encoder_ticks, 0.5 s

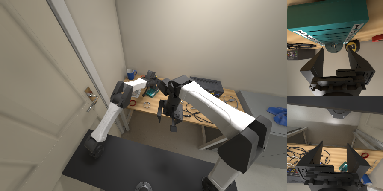R joints 43 20 77 85 89 44, 270 -55 996, -4 -1 -100, 1 100 -1, 75. L joints 19 63 55 10 85 -4, 686 77 829, 71 -33 -62, 43 90 0, 75. Camera 28 19 1501, 61 15 -78, 24 -97 0
2541,2279,2919,3018,3058,2546,75,2259,2770,2671,2163,3012,2000,75

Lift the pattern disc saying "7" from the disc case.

2541,2279,2919,3018,3058,2546,75,2259,2774,2677,2163,3013,2000,55
